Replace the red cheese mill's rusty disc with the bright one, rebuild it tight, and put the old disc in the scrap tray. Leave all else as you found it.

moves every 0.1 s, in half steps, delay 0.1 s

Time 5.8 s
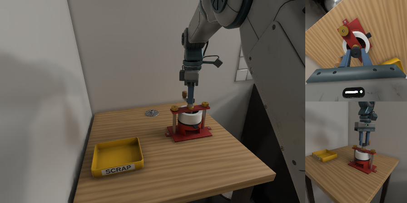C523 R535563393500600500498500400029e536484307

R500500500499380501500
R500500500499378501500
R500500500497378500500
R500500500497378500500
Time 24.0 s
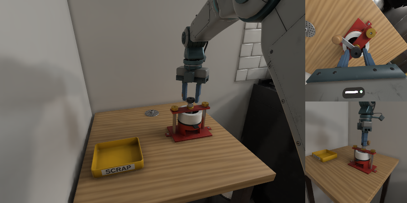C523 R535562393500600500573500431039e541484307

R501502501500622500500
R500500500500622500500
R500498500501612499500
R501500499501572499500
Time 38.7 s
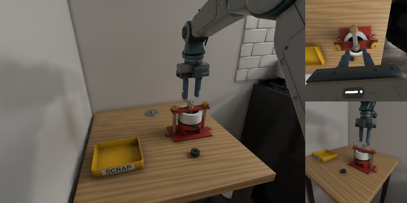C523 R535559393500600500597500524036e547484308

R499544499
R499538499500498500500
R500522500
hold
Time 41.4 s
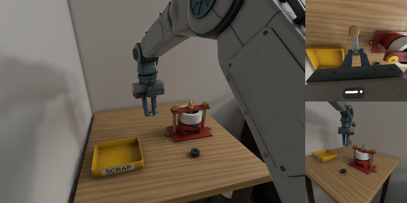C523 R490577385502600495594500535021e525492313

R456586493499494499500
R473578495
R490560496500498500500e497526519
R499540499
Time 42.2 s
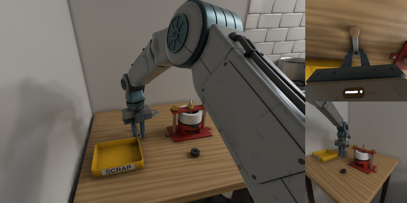C523 R482598384503600494592500538021e521501319

hold
R500504500500500500513
hold
hold
hold
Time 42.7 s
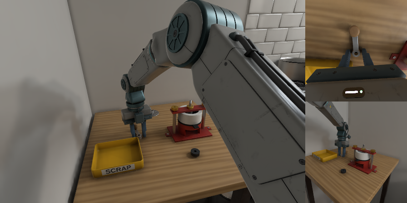C523 R482599384503600494592500538034e521501319

R501496499
R501478499
R501456499500504500508
R507430501500522500500
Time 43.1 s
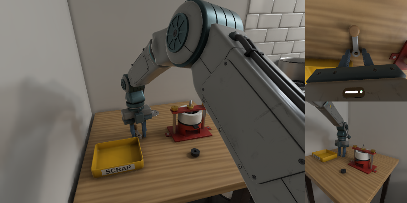C523 R482596383503600494592500538042e522499318

R517414505500546500500
R536408508501572501500
R553410510503592500500
R569418513503602500500
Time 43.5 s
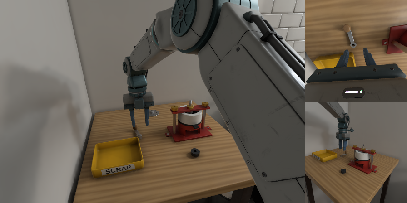C523 R487579385500600495600500501042e524491312

R577426515501602499500
R587438516501602499500
R592444517501602499500
R597454517501602499500
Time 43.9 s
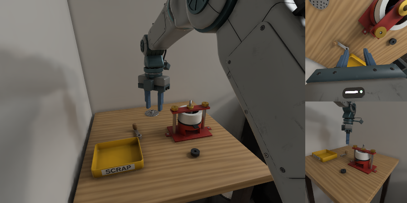C523 R503564388497600497575500434042e529485307

R600460520501602499500
R605468521503604497500
R606474519501604496500
R607486518500602497500
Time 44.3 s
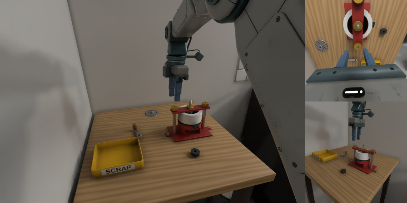C523 R524556392497600500512500401042e533483306

R606498519500602497500
R602518518500602497500
R590532516500600497500
R560542511499584499500
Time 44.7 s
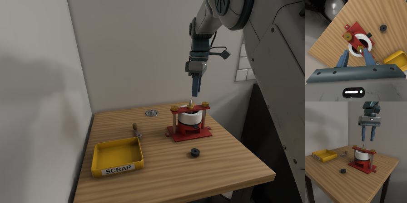C523 R545557396499600501443500418042e537487310

R530538505499564499500
R507524501500536497500
hold
hold
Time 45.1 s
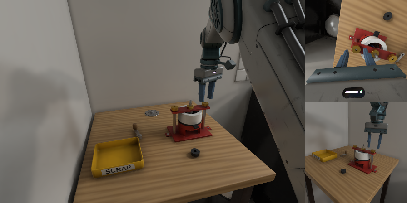C523 R551564397500600500416500446042e536489312

R500500500
R500502500
R500512500
R501522499
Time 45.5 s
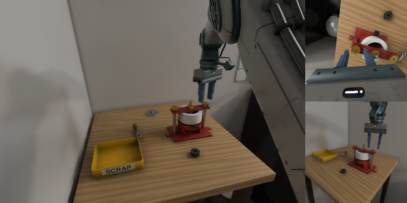C523 R551565397500600500416500445042e536489312

R500526500
R499522499
R499512499
hold
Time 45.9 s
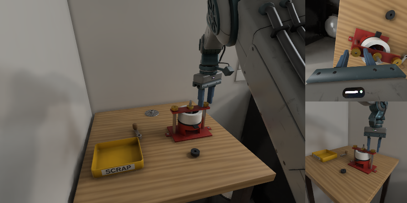C523 R551569397500600500416500445042e535490313

hold
R500500500500500500475
hold
hold
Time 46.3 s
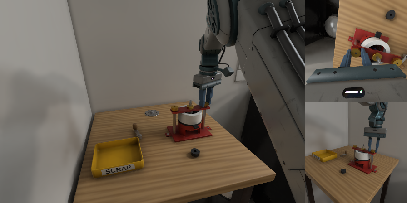C523 R551569397500600500416500445025e535490313

hold
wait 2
R500500500500458500500
R500500500499414501500e528494496
R500500500499386501500
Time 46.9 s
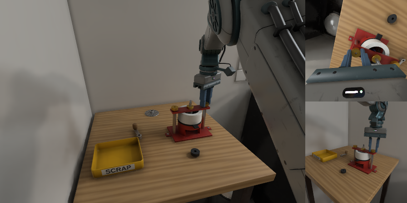C523 R551569397501600500443500418025e538489313

R500500500499380501500
R500500500499380501500
R500500500499380501500
R500500500499378501500
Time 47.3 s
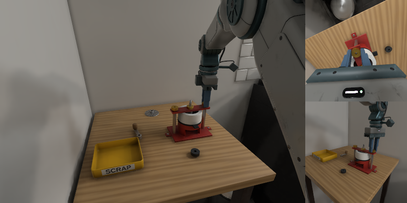C523 R551569397501600501514501401025e543488312

R500500500499378501500
R500500500497378500500
R500500500497380500500
R500500500497380500500
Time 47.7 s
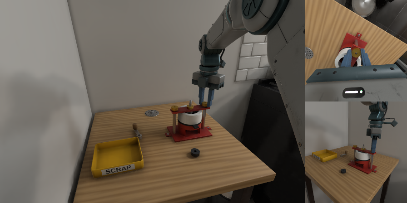C523 R551569397500600501584500446025e549488311

R500500500497378500500
R500500500497378500500
R500500500500378500500
R500500500500378500500
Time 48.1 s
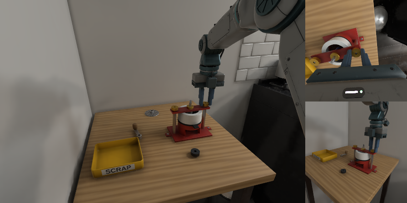C523 R551569397500600500592500538025e554489311

R500500500500378500500
R499500501499380501500e534510501
R499500501499380501500
R499500501499378501500
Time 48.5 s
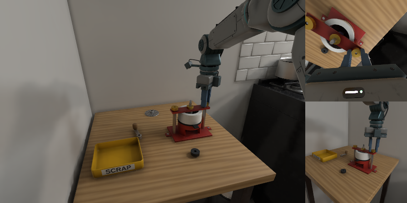C523 R551569397500600500542500591025e561490312

R499500501500378500500
R499500501500378500500
R499500501499378501500
R499500501499378501500
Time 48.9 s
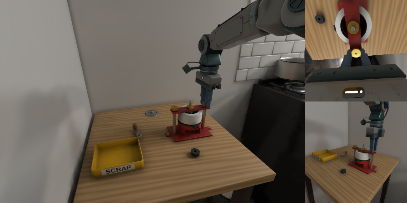C523 R551569397500600500458500591025e566492312

R499500501499380501500
R499498501500384500500
R499498501500394500500
R499498501500432500500
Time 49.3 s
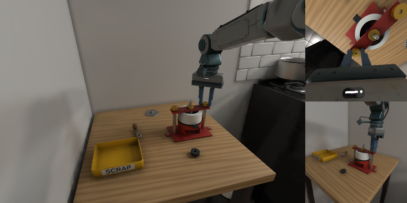C523 R551569397500600500403500525025e571494312

R499498501500474500510
R499498501500496500500
hold
R500502500
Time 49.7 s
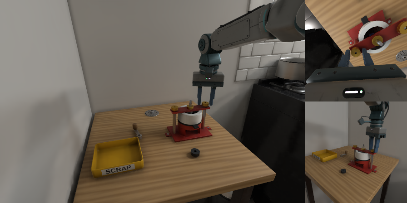C523 R551568397500600501402500520035e571495312

R500502500500508500500
R500502500500548500500e496498502
R499500499500592500500
R500500500500616500500
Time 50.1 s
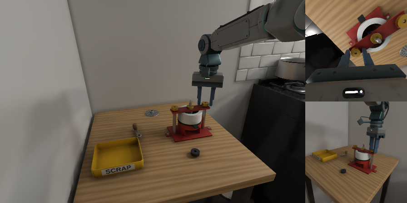C523 R551569397500600500413500550035e570494312

R499500499500620500500
R501498499500620500500
R501500499500622500500
R500500500501622499500
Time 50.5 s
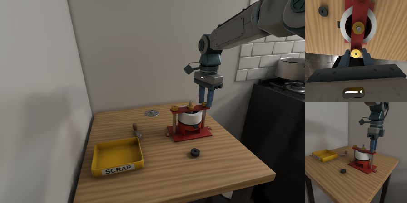C523 R551569397500600500492500600035e564491312

R500500500500622500500
R499498499500620500500
R500498500500620500500
R500500500500622500500
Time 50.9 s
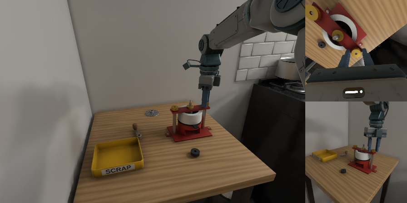C523 R551569397500600500561500579035e558489311

R500500500500622500500
R501500499500622500500e479498500
R500500500500620500500
R500500500500620500500
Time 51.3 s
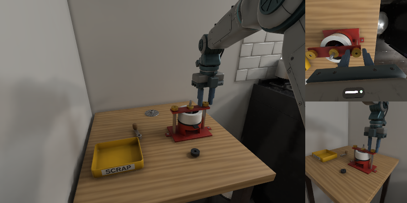C523 R551569397500600500600500505035e554489311

R500498500500622500500
R500498500500622500500
R503500500500622500500
R500500500499620499500
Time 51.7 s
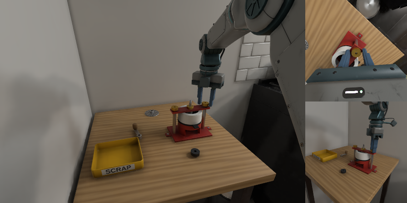C523 R551569397500600500560500420035e548488312

R500500500500620500500
R500500500501620499500
R501500499501614499500
R499500499500574500500
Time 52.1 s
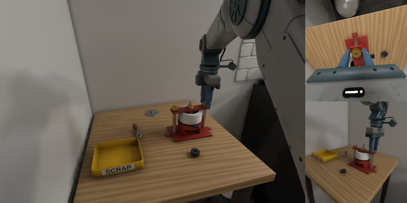C523 R551569397500600500492500400035e542489312

hold
R501500501500504500500
hold
R500500500500500500482
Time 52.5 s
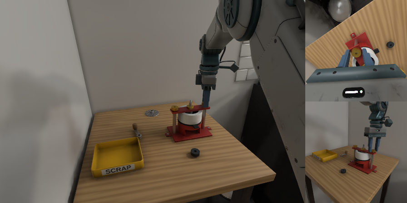C523 R551569397500600500479500402035e541489312

hold
hold
hold
R500500500500492500500
R500500500500452500500
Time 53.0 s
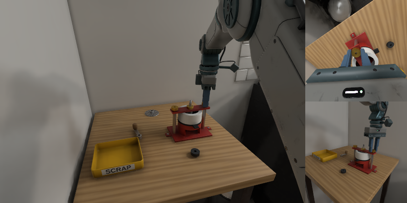C523 R551569397500600500481500402025e541489312

R500500500500410500500
R500500500500384500500
R500500500500380500500
R500500500500378500500e534498498
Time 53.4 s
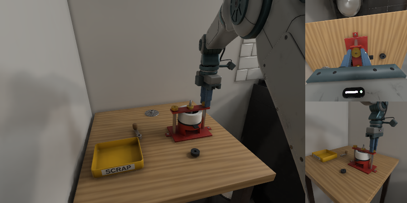C523 R551569397500600500541500409025e546488312

R500500500499378501500
R500500500499378501500
R500500500499378501500
R500500500500378500500
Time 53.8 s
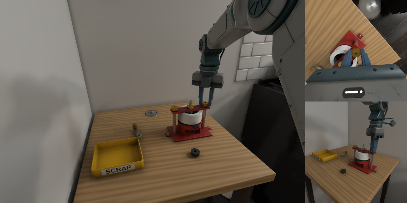C523 R551569397500600500596500472025e552488311

R500500500500380500500
R500500500500380500500
R500500500500378500500
R500500500499378499500
